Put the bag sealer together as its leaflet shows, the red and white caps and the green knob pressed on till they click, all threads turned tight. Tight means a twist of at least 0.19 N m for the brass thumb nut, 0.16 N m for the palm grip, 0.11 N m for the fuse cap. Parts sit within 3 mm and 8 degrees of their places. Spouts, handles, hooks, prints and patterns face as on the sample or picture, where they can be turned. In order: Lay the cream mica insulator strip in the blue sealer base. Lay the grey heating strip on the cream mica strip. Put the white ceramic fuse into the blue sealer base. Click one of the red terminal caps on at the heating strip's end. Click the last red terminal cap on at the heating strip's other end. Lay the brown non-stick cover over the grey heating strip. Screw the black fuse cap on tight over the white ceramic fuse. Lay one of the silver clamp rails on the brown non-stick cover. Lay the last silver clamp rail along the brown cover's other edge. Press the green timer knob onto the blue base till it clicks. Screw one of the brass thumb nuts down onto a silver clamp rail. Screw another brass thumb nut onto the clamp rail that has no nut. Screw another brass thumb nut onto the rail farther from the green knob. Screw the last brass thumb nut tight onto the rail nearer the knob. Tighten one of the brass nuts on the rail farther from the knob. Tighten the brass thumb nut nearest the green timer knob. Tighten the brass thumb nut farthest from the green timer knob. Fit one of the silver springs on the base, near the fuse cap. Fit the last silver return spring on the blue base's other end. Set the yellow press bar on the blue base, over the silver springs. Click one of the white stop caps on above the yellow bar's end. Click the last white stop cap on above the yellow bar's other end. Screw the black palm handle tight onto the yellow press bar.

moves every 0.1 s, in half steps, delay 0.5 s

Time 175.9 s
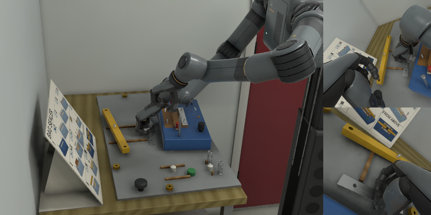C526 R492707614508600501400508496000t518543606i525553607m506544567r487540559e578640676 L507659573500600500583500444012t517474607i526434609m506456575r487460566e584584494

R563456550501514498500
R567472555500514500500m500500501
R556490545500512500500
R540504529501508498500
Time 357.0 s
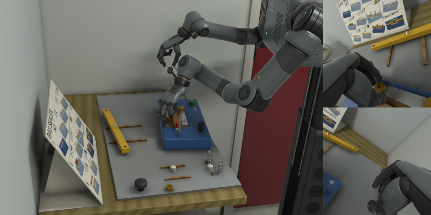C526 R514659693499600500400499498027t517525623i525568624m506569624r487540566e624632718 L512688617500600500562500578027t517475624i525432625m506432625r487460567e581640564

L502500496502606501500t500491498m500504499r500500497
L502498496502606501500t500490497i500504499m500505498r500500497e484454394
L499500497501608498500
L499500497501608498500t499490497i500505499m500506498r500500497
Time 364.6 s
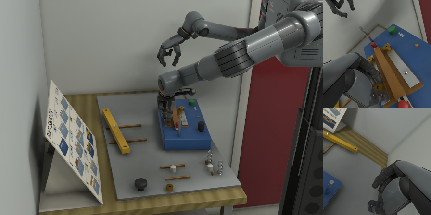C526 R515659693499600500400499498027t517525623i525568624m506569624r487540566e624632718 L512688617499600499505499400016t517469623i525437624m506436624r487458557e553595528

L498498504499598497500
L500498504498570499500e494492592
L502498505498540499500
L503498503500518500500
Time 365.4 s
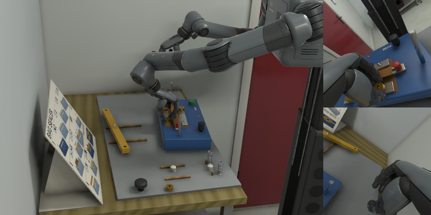C526 R514659693499600500400499498027t517525623i525568624m506569624r487540566e624632718 L512688617499600500406499466016t518469623i525437624m506436624r486458557e549603561

L503494503500496500500t500499500i500501500m500501500
L502492505500480500500t501500500i500499500m500499500
L500496504500444500500t500501500i500498500m500498500
L502500501500412500500t500501500i500497500m500497500e504498399
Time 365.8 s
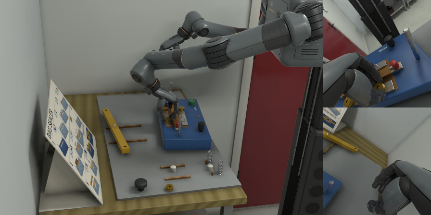C526 R514659693499600500400499498027t517525623i525568624m506569624r487540566e624632718 L512688617499600500404499474016t518469623i525437624m506436624r486458557e549603564

L502500496500398500500t500501500
L502500495502398501500t500501499i500498500
L502500496502402501500
L502500501500408500500i500498500r500500501e517472429
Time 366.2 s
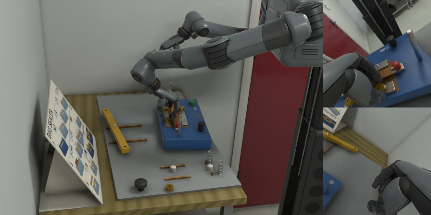C526 R514659693499600500400499498027t517525623i525568624m506569624r487540566e624632718 L512688618499600500408499462018t518470623i525436624m506436624r486458557e549603557

L501500503500420500500t500502500m500499500r500501505
L502502501502432501500t500502501r500502506e514486460
L502502501502436501500t499502501r500502507e531526461
L502502501502434501500r500501505
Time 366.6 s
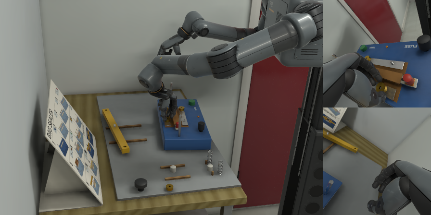C526 R514659693499600500400499498027t517525623i525568624m506569624r487540566e624632718 L512688617499600499450498413022t518472623i525434624m506433624r486458557e551602539

L502502501501432503500r500500504
L502502501499428502500
L500502500499414502500m500499500
L497504501499408502500
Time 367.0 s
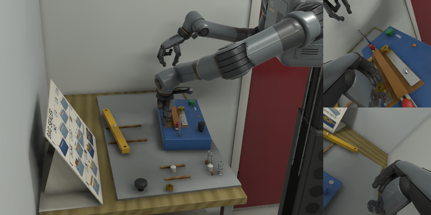C526 R514659693499600500400499498027t517525623i525568624m506569624r487540566e624632718 L512687617500600498509498400025t517473623i525432624m506432624r487459561e554597527

L496502498499436502500
L497502497499470502500
hold
hold
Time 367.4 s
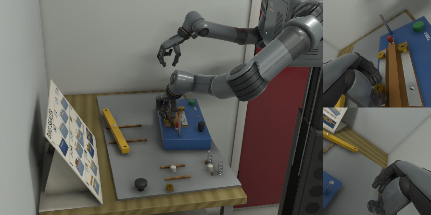C526 R514659693499600500400499498027t517525623i525568624m506569624r487540566e624632718 L513688617501600499557499418026t517475623i525432624m506432624r487460566e565612522

L500502500
Lt500501500
Lt500498500i500502500m500502500
L500502500499502502500t500496500i500504500m500504500
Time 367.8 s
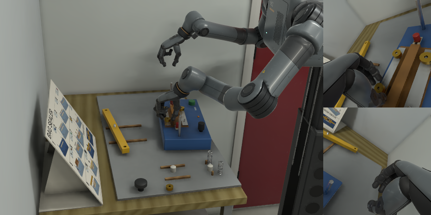C526 R515659693499600500400499498027t517525623i525568624m506569624r487540566e624632718 L513688617501600500588499453027t517475623i525432624m506431624r487460566e575626526

L501504498i500504500
L501504498500504500500t500495500i500504500m500504500
L500504500500512500500t500499500i500501500m500499500
L498504499498548499500t501496499i500502499m500501499r500500499
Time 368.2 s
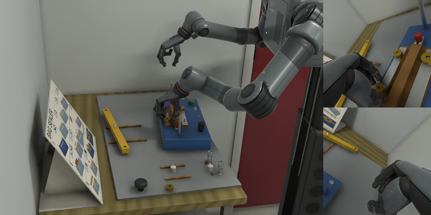C526 R514659693499600500400499498027t517525623i525568624m506569624r487540566e624632718 L512688617501600500589499454027t517475623i525432624m506431624r487460566e575626526

L501504498498582499500t501492498i500503499m500503499r500500497e445422471
L499500497500586500500t501488496i500505498m500506498
L497498497503576499500t500489497r500500497
L496498498501570498500i500505499m500506498r500500497
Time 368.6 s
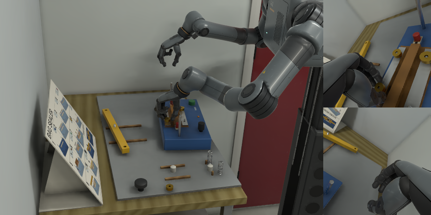C526 R515659693499600500400499498027t517525623i525568624m506569624r487540566e624632718 L513688617500600500586500449019t516471624i525436625m506435624r487460566e574625525

L495498498500566500500
L495498498500562500500r500500497e458448540
L494496499500562500500r500500497e485502533
L494498499500574500500e495538540
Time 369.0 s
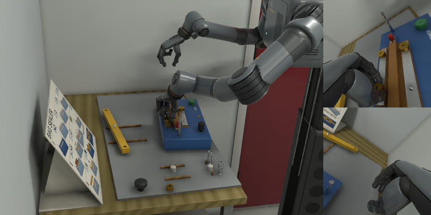C526 R514659693499600500400499498027t517525623i525568624m506569624r487540566e624632718 L513689617500600499543499410016t518469623i525437624m506435624r487459563e562608522

L495498502501588498500t498490497r500499498
L495498502501596498500
L496498505501602498500
L496498505500604500500r500499498
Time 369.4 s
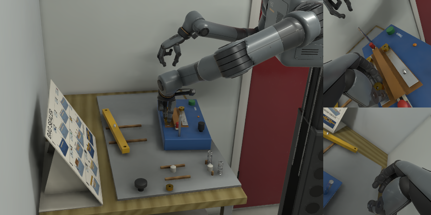C526 R515659693499600500400499498027t517525623i525568624m506569624r487540566e624632718 L513689617499600498502498400016t518469623i525437624m506436624r487459560e553596528

L500498504498604499500e488494624
L501496503498578499500
L502496501498538499500
L504496502500514500500
